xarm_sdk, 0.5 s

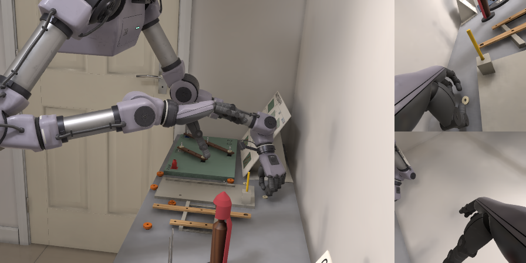R 351 -149 346, 70 8 -71, 60 48 64, 96, tips 15 -12 123, 26 105 124, 5 106 125, -16 106 122, -40 102 103. L 507 250 18, 0 0 -100, -45 89 0, 16, tips 15 -25 108, 23 -68 110, 5 -43 75, -11 -40 66, -27 -37 59. Base. Camera 382 -1170 690, -9 95 -31, 99 11 6
right.set_servo_cartesian([350.5, -149.0, 345.7, 137.7, 16.9, 114.1])
right.set_gripper_position(850)
right.move_thumb(15.0, -12.1, 123.1)
right.move_index(25.9, 105.5, 124.4)
right.move_middle(5.0, 106.4, 125.3)
right.move_ring(-16.1, 106.2, 121.7)
right.move_little(-39.7, 102.0, 103.2)
left.set_servo_cartesian([506.9, 250.3, 17.9, 179.7, -0.1, -153.1])
left.set_gripper_position(139)
left.move_thumb(15.1, -25.0, 108.2)
left.move_index(22.8, -68.1, 109.7)
left.move_middle(5.0, -43.5, 74.6)
left.move_ring(-11.3, -39.9, 65.8)
left.move_little(-27.0, -37.5, 59.4)
base.move(0.0, 0.0, 0.0)

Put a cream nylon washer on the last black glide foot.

right.set_servo_cartesian([350.8, -149.1, 345.8, 137.7, 16.9, 114.1])
right.move_index(25.9, 105.4, 124.4)
right.move_middle(5.0, 106.3, 125.3)
right.move_ring(-16.1, 106.2, 121.8)
left.set_servo_cartesian([508.2, 250.4, -0.7, 179.7, 0.0, -153.1])
left.set_gripper_position(145)
left.move_thumb(15.1, -24.6, 108.9)
left.move_index(22.3, -68.8, 110.2)
left.move_middle(5.0, -43.5, 74.7)
left.move_ring(-11.5, -40.1, 65.6)
left.move_little(-27.3, -37.5, 58.7)
base.move(-0.2, -0.1, 0.0)
